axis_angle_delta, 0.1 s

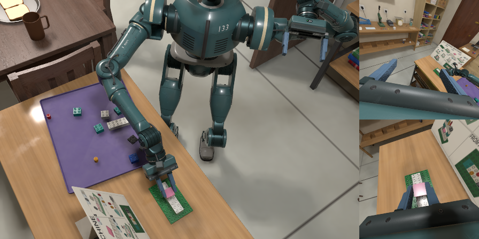R 685 -60 75, 57 42 -71, 59 -81 0, 31. L 327 312 466, 93 -4 -36, -4 -100 2, 110. Base. Camera 1192 -32 1264, -57 -2 -82, -12 99 6

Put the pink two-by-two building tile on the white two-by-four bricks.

right position: 1.2 1.6 -1.4; rotation: -0.01 0.00 1.00 3.7; gripper: 0.0
left position: 0.0 0.0 0.0
base: 0.0 0.0 0.0
